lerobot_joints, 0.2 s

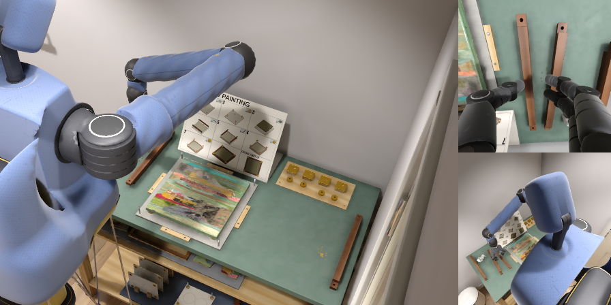R joints 87 13 -115 106 -67 -9 99, 616 55 106, 0 0 -100, 13 99 0, 38, tips 0 -31 176, 15 29 178, -15 29 178. Torso joints 927. Base. Camera -646 -861 1571, 66 28 -70, 43 -90 5
{"j1.pos": 87.3, "j2.pos": 13.2, "j3.pos": -114.6, "j4.pos": 105.7, "j5.pos": -66.5, "j6.pos": -9.4, "j7.pos": 98.5, "grip.pos": 25, "thumb_x.pos": 0.0, "thumb_y.pos": -31.0, "thumb_z.pos": 176.1, "index_x.pos": 15.2, "index_y.pos": 28.8, "index_z.pos": 177.9, "middle_x.pos": -15.2, "middle_y.pos": 29.4, "middle_z.pos": 178.0, "t1.pos": 927.1, "forward.pos": 0.0, "left.pos": 0.0, "turn_left.pos": 0.0}

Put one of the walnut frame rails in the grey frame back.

{"j1.pos": 86.5, "j2.pos": 9.7, "j3.pos": -114.1, "j4.pos": 104.2, "j5.pos": -67.0, "j6.pos": -9.5, "j7.pos": 100.7, "grip.pos": 25, "thumb_x.pos": 0.0, "thumb_y.pos": -31.3, "thumb_z.pos": 176.2, "index_x.pos": 15.2, "index_y.pos": 28.7, "index_z.pos": 178.0, "middle_x.pos": -15.2, "middle_y.pos": 28.8, "middle_z.pos": 178.1, "t1.pos": 929.2, "forward.pos": 0.0, "left.pos": 0.1, "turn_left.pos": 0.0}
